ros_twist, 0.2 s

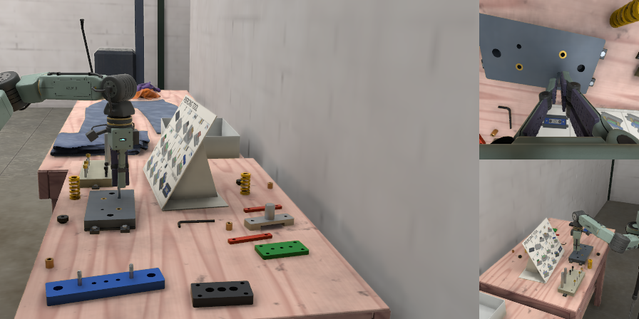R 618 62 76, 0 0 -100, 4 100 0, 7. Base. Camera 345 -1299 497, 40 88 -25, 91 -40 4

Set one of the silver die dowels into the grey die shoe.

twist: {linear: {x: -0.001, y: 0.000, z: -0.022}, angular: {x: 0.00, y: 0.00, z: 0.00}}
gripper: {position: 0.005}
cmd_vel: {linear: {x: 0.000, y: 0.000}, angular: {z: 0.00}}
